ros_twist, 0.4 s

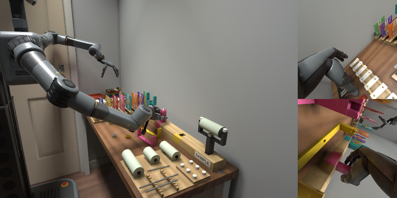R 698 -329 73, 94 5 -32, -6 100 0, 36, tips 17 21 123, 26 73 125, 6 72 125, -13 40 65. L 560 290 208, 0 0 -100, -99 12 0, 96, tips 17 13 122, 29 -106 123, 6 -107 125, -18 -107 121. Base. Camera 201 -1204 476, 41 87 -29, 91 -42 2

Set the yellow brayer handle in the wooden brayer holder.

right_twist: {linear: {x: -0.015, y: 0.000, z: 0.009}, angular: {x: 0.00, y: 0.00, z: 0.00}}
right_gripper: {position: 0.036}
right_thumb: {thumb_x: 0.000, thumb_y: 0.000, thumb_z: 0.000}
right_index: {index_x: 0.000, index_y: 0.000, index_z: 0.000}
right_middle: {middle_x: 0.000, middle_y: 0.000, middle_z: 0.000}
right_ring: {ring_x: 0.000, ring_y: 0.000, ring_z: 0.000}
left_twist: {linear: {x: 0.000, y: 0.000, z: 0.000}, angular: {x: 0.00, y: 0.00, z: 0.00}}
left_gripper: {position: 0.096}
left_thumb: {thumb_x: 0.000, thumb_y: 0.000, thumb_z: 0.000}
left_index: {index_x: 0.000, index_y: 0.000, index_z: 0.000}
left_middle: {middle_x: 0.000, middle_y: 0.000, middle_z: 0.000}
left_ring: {ring_x: 0.000, ring_y: 0.000, ring_z: 0.000}
cmd_vel: {linear: {x: 0.000, y: 0.000}, angular: {z: 0.000}}
